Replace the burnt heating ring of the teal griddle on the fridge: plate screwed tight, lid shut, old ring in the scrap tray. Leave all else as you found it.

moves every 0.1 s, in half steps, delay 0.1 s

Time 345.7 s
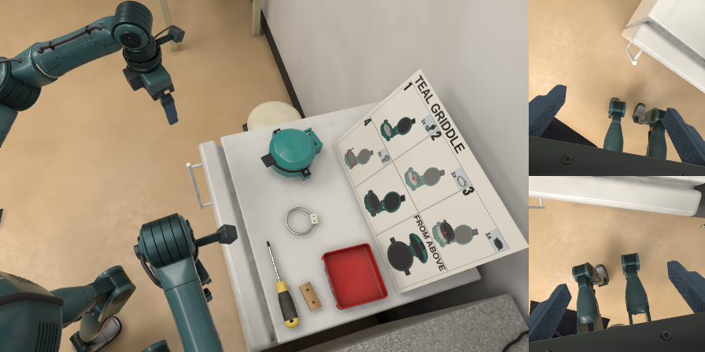C564 R472681288500600500559500419110e492659223 L449675379500600500558500418110e381652373

hold
R500496500 L500496500
R500484500e500484500 L500484500e500484500
R500470500e500468500 L500470500e500468500
R500456500e500456500 L500456500e500458500
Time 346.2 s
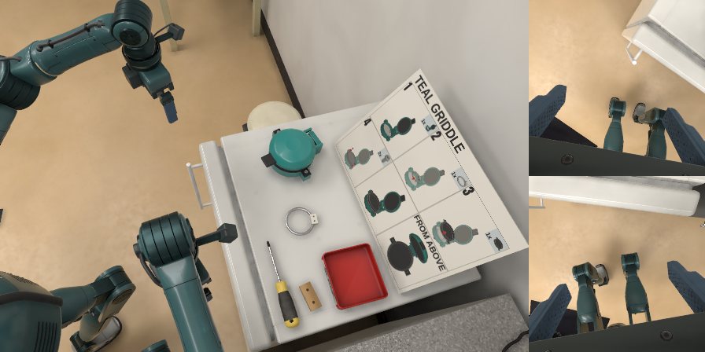C564 R472677288500600500559500419110e492656223 L449670379500600500558500418110e381649373

R500446500e499452502 L500448500e502452497
R500446500e499452502 L500446500e502452497
R498454499e500456500 L500452500e501456498
R500460500e500458500 L500460500e500458500
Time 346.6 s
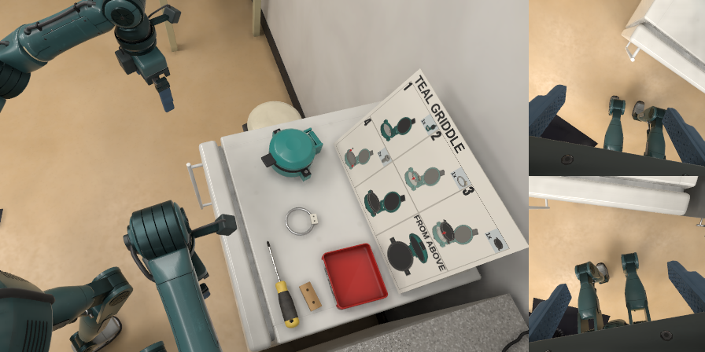C564 R471666288500600500559500419110e491646223 L449659379500600500558500418110e382639372

R500462500e500460500 L500462500e500460500
R500462500e500460500 L500460500e500460500
R500460500e500460500 L500460500e500460500
R500460500e500460500 L500462500e499460502
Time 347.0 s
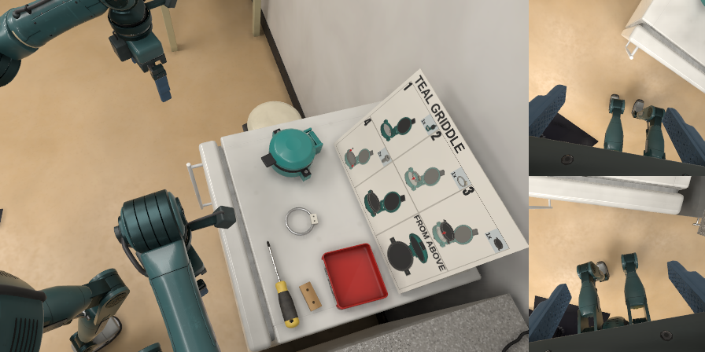C564 R471659288500600500559500419110e491638223 L449652379500600500558500418110e382631372

R500460500e500460500 L500460500e499460502
R500464500e501462498 L500464500e498460503
R500476500e502470497 L500476500e497468505
hold
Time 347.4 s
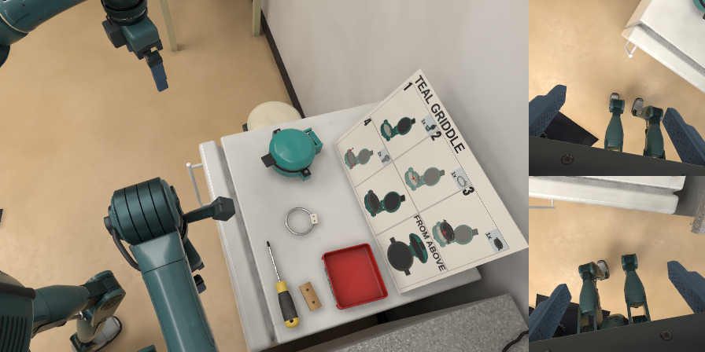C564 R471651288500600500559500419110e492630223 L449645379500600500558500418110e381623373

hold
L500500500
hold
hold
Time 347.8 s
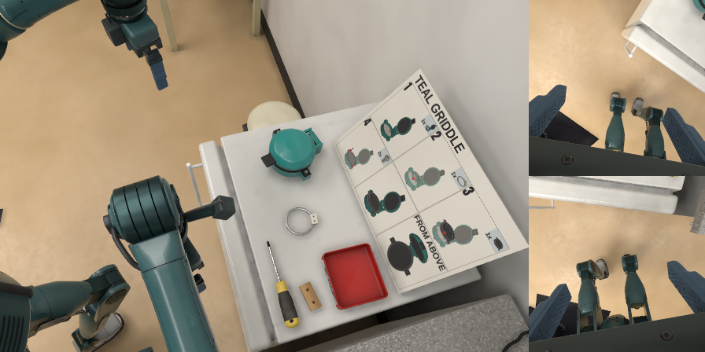C564 R472651288500600500559500419110e492630223 L449645379500600500558500418110e381622373

hold
L503500499501502498500
L506498501502504497500
L511498502506508494500
L515496502508512491500
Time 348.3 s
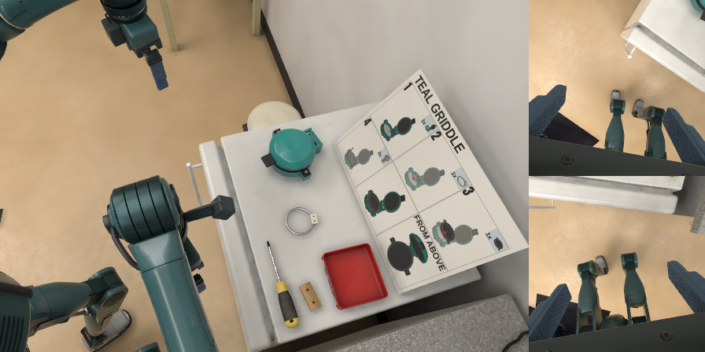C564 R471651288500600500559500419110e492629223 L450645379502600501556500417110e381622373

L521494501512516488500
L527492502513522487500e492490497
L534490502517526484500e490486496
L537488502520530482500e489486498
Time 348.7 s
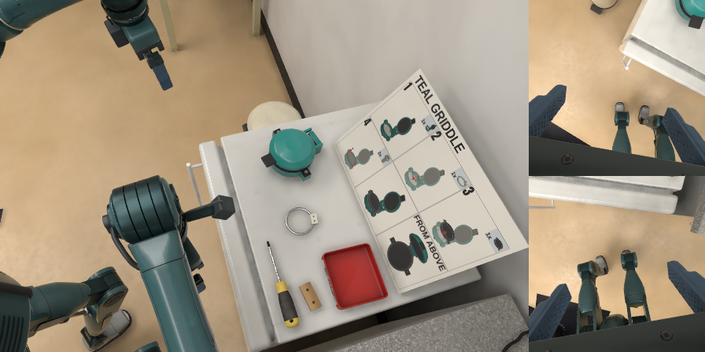C564 R472651288500600500559500419110e492630223 L456643380513599510542504409110e380621373

L540484499524536480500e488490500
L544480497528540477500e488488500
L549476493531544477500e486488500
L554472489535550477500e487486499
